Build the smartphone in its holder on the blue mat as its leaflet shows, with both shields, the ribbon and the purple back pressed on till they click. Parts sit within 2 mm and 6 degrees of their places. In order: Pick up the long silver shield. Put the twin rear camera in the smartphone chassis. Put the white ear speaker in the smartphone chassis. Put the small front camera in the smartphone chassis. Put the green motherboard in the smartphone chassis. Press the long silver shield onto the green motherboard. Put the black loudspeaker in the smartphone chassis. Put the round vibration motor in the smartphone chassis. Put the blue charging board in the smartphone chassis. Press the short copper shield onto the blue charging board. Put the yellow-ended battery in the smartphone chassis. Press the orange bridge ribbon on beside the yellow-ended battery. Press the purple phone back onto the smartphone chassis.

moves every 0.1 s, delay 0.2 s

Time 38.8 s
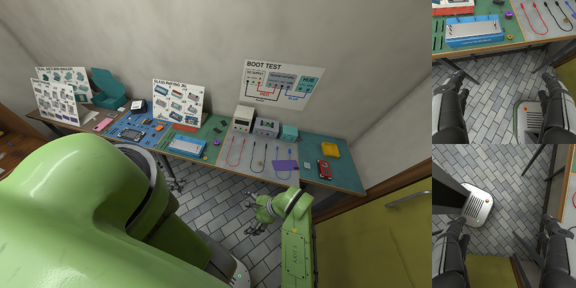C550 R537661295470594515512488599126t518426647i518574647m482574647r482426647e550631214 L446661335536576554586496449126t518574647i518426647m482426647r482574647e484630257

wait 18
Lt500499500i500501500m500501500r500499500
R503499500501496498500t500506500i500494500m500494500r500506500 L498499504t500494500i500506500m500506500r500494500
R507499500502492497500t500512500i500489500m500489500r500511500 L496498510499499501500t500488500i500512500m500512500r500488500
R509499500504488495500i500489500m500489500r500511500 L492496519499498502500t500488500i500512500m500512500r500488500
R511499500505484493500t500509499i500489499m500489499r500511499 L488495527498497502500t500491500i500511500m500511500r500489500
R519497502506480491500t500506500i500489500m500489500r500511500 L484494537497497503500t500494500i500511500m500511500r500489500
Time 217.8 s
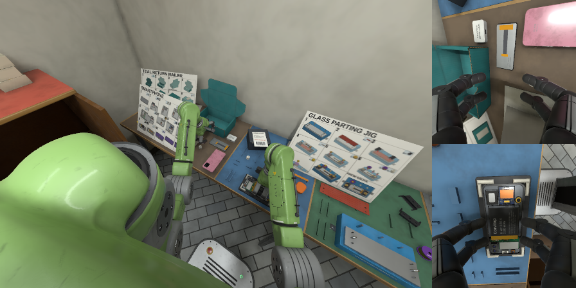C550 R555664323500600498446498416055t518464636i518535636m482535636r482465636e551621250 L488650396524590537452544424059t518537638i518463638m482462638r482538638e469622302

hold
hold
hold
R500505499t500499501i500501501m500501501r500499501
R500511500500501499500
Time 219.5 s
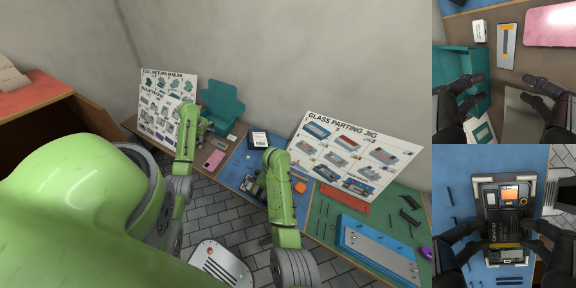C550 R556671323501600498445499416052t518464634i518532631m482534633r482468631e551625249 L488650396524590536451543424059t518537638i518463638m482462638r482538638e468622302

Rt500507498i500496499m500494498r500504499
Rt500508497m500494498
Ri500497499m500493498r500505498
Rt500509497i500498499m500492498r500506498
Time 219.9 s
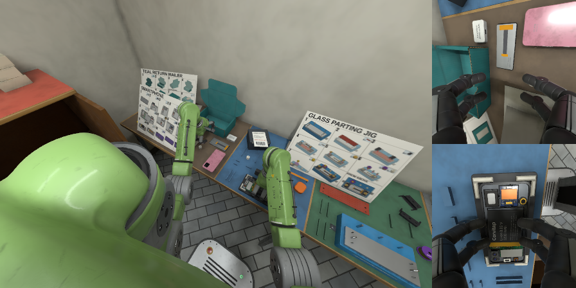C550 R556670323501600498445499416049t518463636i518528633m482533634r482468633e551625250 L488650396524590537452544424059t518537638i518463638m482462638r482538638e469622302

R500501496t500509497i500497499m500491498r500507498
R501501495500500500500i500497499m500490498r500508498
R502501494t500510496i500496499m500489497r500509497
R502501494t500511496
R501501494t500510497i500499500
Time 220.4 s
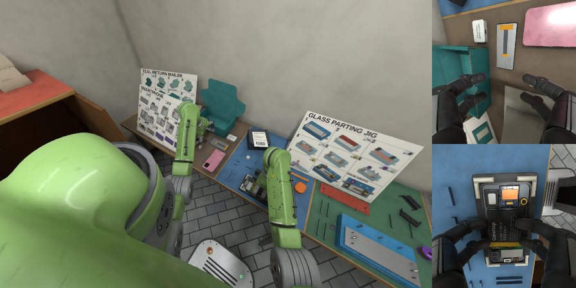C550 R556670323501600498446499416045t518464635i518525632m482533634r482468633e551625249 L488650396524590536452543424059t518537638i518463638m482462638r482538638e468622301

Rt500506495i500508500m500498497r500501498
Rt500501500i500513505m500503502r500495503
Rt500502500r500494504
Rm500504504r500494505
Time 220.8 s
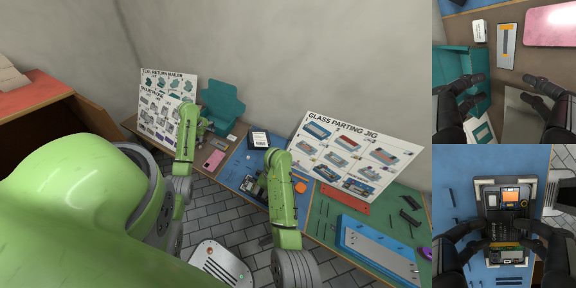C550 R556670322501600498446499416044t518464635i518524631m482533633r482468632e551625248 L488650396524590536451543424059t518537638i518463638m482462638r482538638e468622301

Rt500505499i500505502m500501501
R501502498499500500500r500496503
Rt500507497i500501500
R501501498r500495503
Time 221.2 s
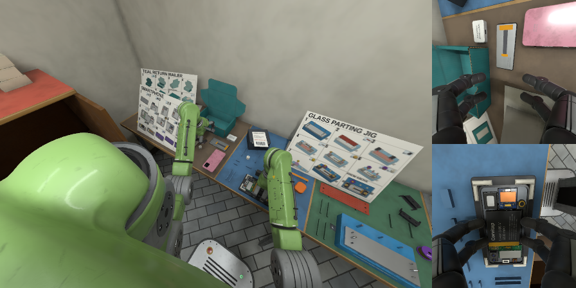C550 R556670322501600498446499416058t518461636i518535636m482537636r482465635e552625249 L488650396524590537452544424059t518537638i518463638m482462638r482538638e469622302

R500498497t500503499
R500493498t500498502r500494502
R501488499t500497502
R501486499t500497502r500499500
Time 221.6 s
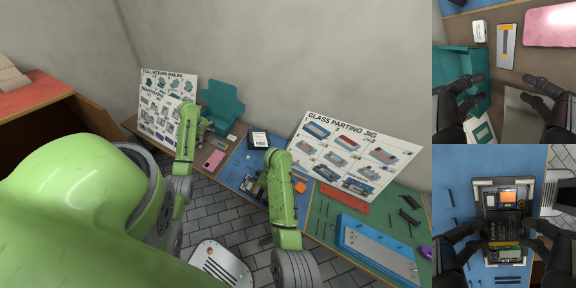C550 R556669322501600498446499416053t518467633i518536636m482536636r482463637e552624249 L488650396524590537452544424059t518537638i518463638m482462638r482538638e469622302

R500488498r500503499
R500491498r500504498
hold
hold
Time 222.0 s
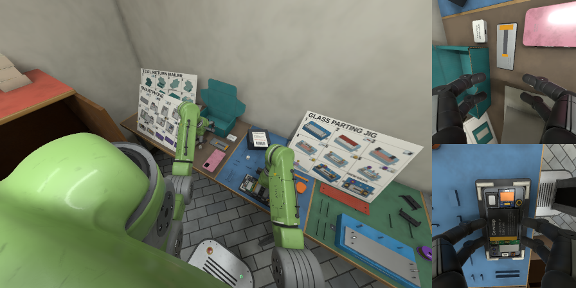C550 R556665322501600497446498416056t518464636i518536636m482536636r482461637e551622249 L488650396524590537451543424059t518537638i518463638m482462638r482538638e468622302

hold
hold
hold
R500505500500501500500t500499502i500501502m500501502r500499502
R500510501
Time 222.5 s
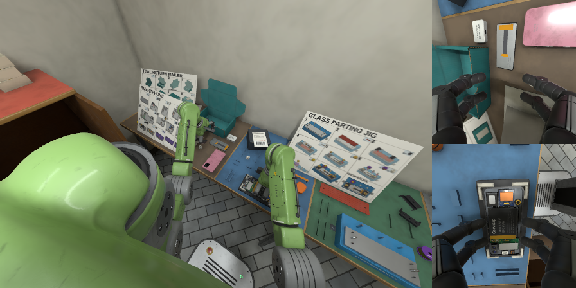C550 R556664322501600497446498416056t518464636i518536636m482536636r482464636e551621249 L488650396524590537452543424059t518537638i518463638m482462638r482538638e469622302

R501512501501501501500i500501501
R501510500
R501509499
R500508498
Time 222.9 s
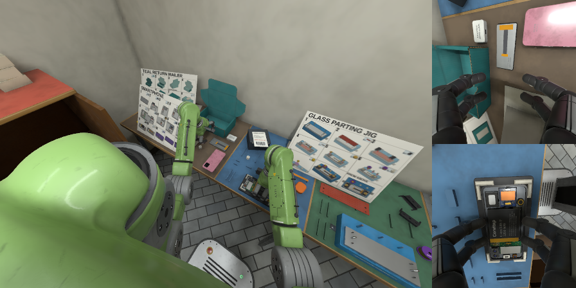C550 R556668323500600497445498417058t518463638i518537638m482537637r482463638e552623250 L488650396524590537452543424059t518537638i518463638m482462638r482538638e469622302

R500505498
hold
R500503498
Rt500502497i500497496
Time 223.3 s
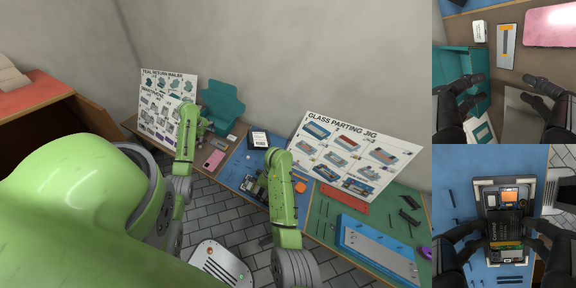C550 R557670323500600498445499417058t518463638i518537637m482537637r482463637e552625249 L488650396524590537452544424059t518537638i518463638m482462638r482538638e469622302

Rt500506493i500495493
Ri500495494
Rt500503498i500500501m500499500r500501500
Rt500500504i500497502m500493499r500506499
Ri500496502m500492499r500508499
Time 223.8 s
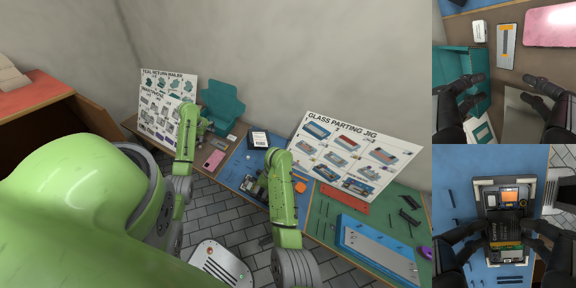C550 R557670323500600498445498417048t518468631i518532631m482537637r482463637e552625249 L488650396524590537452544424059t518537638i518463638m482462638r482538638e469622302

Rt500501503
Rt500501500i500496498m500492498r500508498
Rt500501499
R499502497
